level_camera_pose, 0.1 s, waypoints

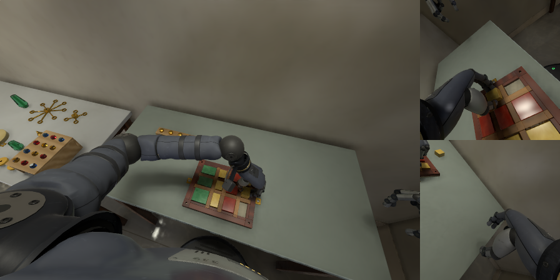R 512 470 97, 0 100 0, -7 0 100, 54, tips 15 12 124, 24 81 126, 6 81 126, -10 40 66, -21 39 59. L 135 584 209, -11 99 -4, -95 -10 28, 23, tips 15 -28 124, 24 -66 125, 6 -67 125, -10 -43 56, -22 -42 51. Base. Camera 634, 0 80 60, 100 0 0
R628617274500600500493500600054t500500500i500500500m500500500r500500500l500500500 L534646302489599496405490528023t500500500i500500500m500500500r500500500l500500500 B500500500

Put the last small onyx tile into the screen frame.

R628618274500600500493500600055l499500500 L535647303489599496405490528009t503473490i498514496m499514495l501502502
